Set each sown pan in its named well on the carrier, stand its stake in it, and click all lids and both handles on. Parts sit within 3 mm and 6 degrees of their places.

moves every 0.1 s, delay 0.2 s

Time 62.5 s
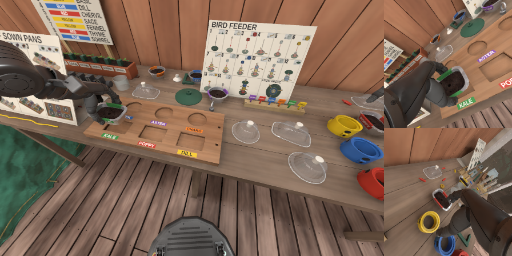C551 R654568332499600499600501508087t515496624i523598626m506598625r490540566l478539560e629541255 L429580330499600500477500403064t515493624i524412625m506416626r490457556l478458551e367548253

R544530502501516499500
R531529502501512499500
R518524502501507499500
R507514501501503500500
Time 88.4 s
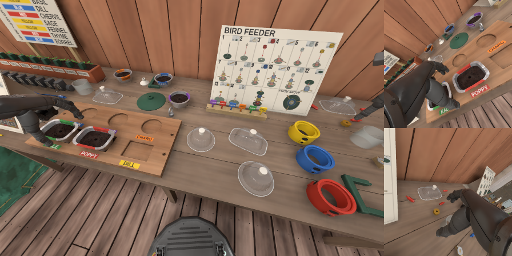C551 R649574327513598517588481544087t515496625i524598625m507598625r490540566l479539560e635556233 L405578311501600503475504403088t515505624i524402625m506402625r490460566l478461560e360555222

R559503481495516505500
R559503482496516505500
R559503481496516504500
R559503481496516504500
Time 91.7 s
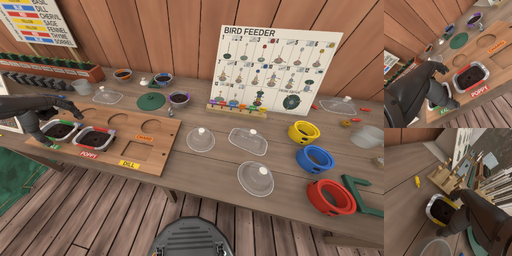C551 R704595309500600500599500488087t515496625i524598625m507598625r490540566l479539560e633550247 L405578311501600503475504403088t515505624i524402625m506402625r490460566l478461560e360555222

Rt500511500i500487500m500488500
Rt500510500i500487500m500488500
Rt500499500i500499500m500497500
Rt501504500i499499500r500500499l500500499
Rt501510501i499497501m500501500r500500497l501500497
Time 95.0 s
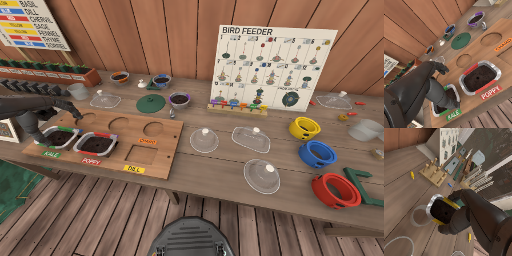C551 R685573309500600500599500488065t515506625i524587625m506585625r490542556l478542551e630549239 L404578311501600503475504403088t515505624i524402625m506402625r490460566l478461560e356555224

B512557457
B510549463
B507539471
R503501499 B505527480
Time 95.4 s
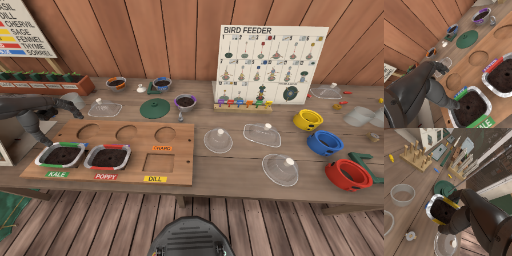C551 R686572309500600500599500488065t515506625i524587625m506585625r490542556l478542551e633549240 L405578311502600503475504403088t515505624i524402625m506402625r490460566l478461560e359555224

B502512491
hold
hold
hold
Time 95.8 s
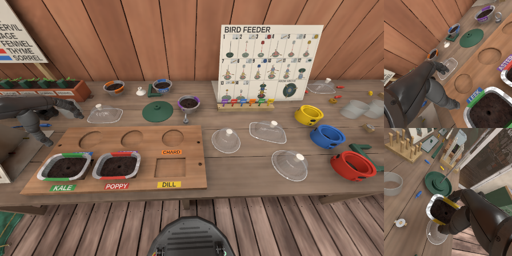C551 R687572308500600500599500488065t515506625i524587625m506585625r490542556l478542551e636549241 L406578311502600503475503403088t515505624i524402625m506402625r490460566l478461560e362555222

hold
hold
hold
hold
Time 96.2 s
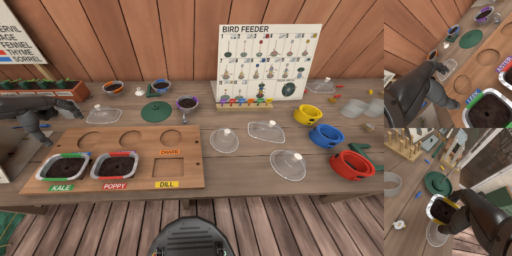C551 R686573309500600500599500488065t515506625i524587625m506585625r490542556l478542551e634549241 L405578311501600503475504403088t515505624i524402625m506402625r490460566l478461560e360555222

hold
L507499510500498500500t500505500i500495500m500495500
L514500522500496500500t500508499i500492499m500492500
L524500536500494500500
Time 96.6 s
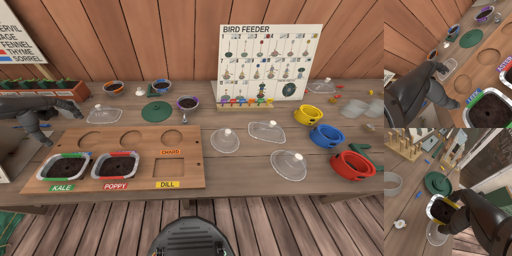C551 R686573309500600500599500488065t515506625i524587625m506585625r490542556l478542551e634549241 L405578311501600503475504403088t515505624i524402625m506402625r490460566l478461560e360555222

L529500544499492500500
L532499548499491500500
L532499548500491500500
L532499548501491500500e523486557
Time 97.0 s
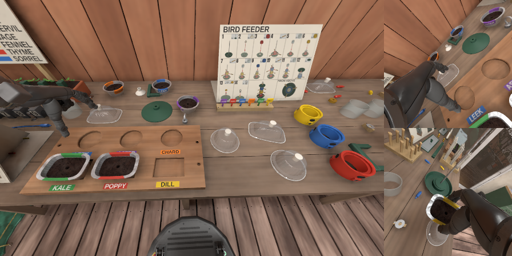C551 R686573309500600500599500488065t515506625i524587625m506585625r490542556l478542551e634549241 L415578326501600502483502401096t515512623i524395624m506394625r490460566l478461560e363550244

L533500548500491500500e527486555
L532499548500491500500e532488554
L533499548500491500500e536490552
L532499548500492500500e539491548
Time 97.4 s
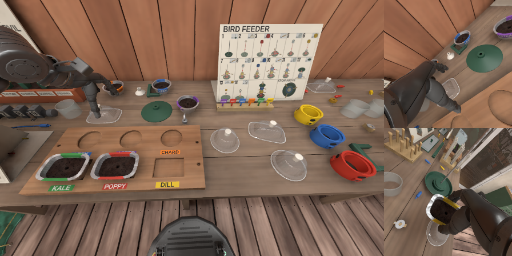C551 R686573308500600500599500488065t515506625i524587625m506585625r490542556l478542551e634549241 L426578342501600502494502400096t515513623i524394624m506394625r490460566l478461560e370546260

L532499548501492500500
L531498548501491500500
L532499548500491500500
L532499548500491500500
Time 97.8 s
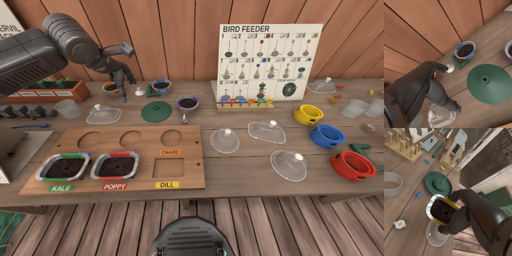C551 R686573308500600500599500488065t515506625i524587625m506585625r490542556l478542551e634549241 L440578363501600501506501400096t515513623i524394624m506394625r490460566l478461560e389542283

L532500548500491501500
L530502547501491501500e564497529
L528505543501492500500
L521510532501494500500
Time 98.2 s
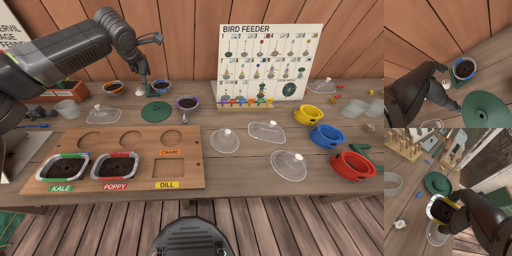C551 R686573308500600500599500488065t515506625i524587625m506585625r490542556l478542551e634549240 L452578380500600499517499402096t515513623i524394624m506394625r490460566l478461560e406542294

L512514520501496500500
L504511509
hold
hold
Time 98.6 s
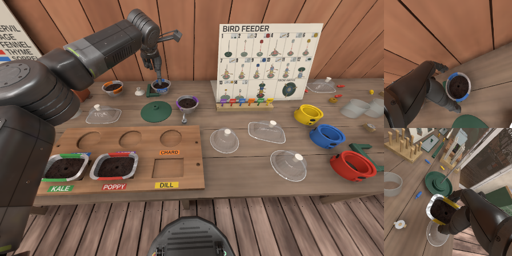C551 R686573308500600500599500488065t515506625i524587625m506585625r490542556l478542551e633550240 L461582393500600499526499403096t515513623i524394624m506394625r490460566l478461560e426543301

L499499499
hold
hold
hold
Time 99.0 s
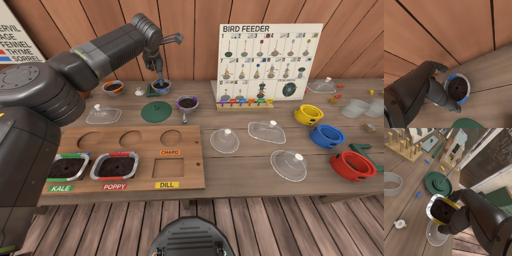C551 R686573308500600500599500488065t515506625i524587625m506585625r490542556l478542551e634550240 L461584394500600500526500403096t515513623i524394624m506394625r490460566l478461560e427544302

hold
hold
L497499498
hold
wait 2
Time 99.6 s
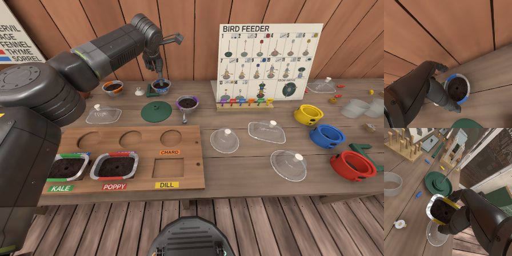C551 R686573308500600500599500488065t515506625i524587625m506585625r490542556l478542551e634550240 L461584394500600500526500403096t515513623i524394624m506394625r490460566l478461560e427544301

L498509498
L498520498
L498527498
L499523499
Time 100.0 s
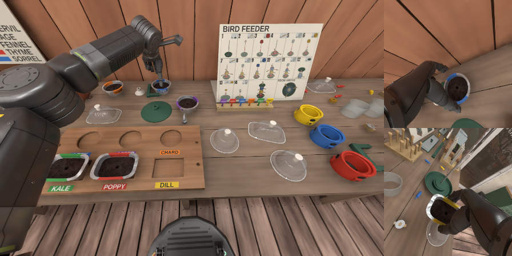C551 R686573308500600500599500488065t515506625i524587625m506585625r490542556l478542551e633550240 L460587394500600500526500403096t515513623i524394624m506394625r490460566l478461560e426546302

L499515499
hold
hold
Lt500492502i500503501m500503500
